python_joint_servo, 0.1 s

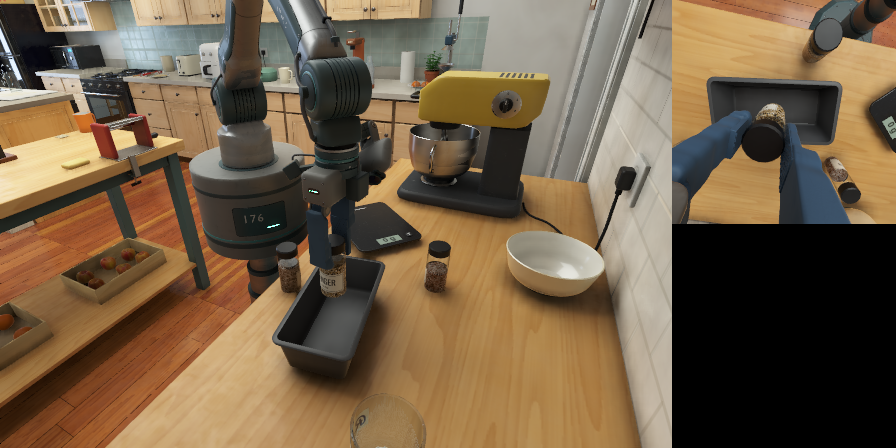R joints -9 35 94 0 51 -30, 611 91 160, 0 0 -100, -63 78 0, 41. Torso joints 287. Camera 1089 -59 491, -83 25 -50, 31 95 -3
arm.servo_j([-0.157, 0.611, 1.632, -0.002, 0.891, -0.525])
arm.gripper.move(0.041)
torso.move(0.287)

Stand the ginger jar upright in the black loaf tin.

arm.servo_j([-0.159, 0.649, 1.649, -0.003, 0.836, -0.523])
arm.gripper.move(0.032)
